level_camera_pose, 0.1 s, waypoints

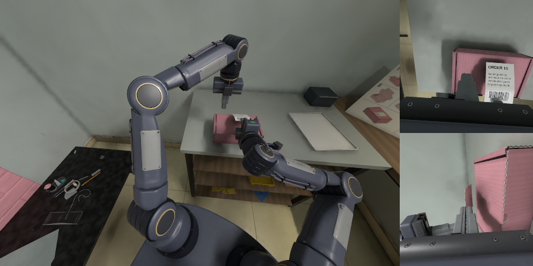R 182 384 408, 8 24 97, -2 97 -24, 0. L 108 362 488, 0 100 0, 100 0 -9, 0. Base. Camera 512, 0 75 67, 100 0 0
R545596352508524597498597476000 L527590372500600500600500491000 B500500500

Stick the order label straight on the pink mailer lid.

R545596352510524596497597476004 L527591372500600500599500490000 B500501499
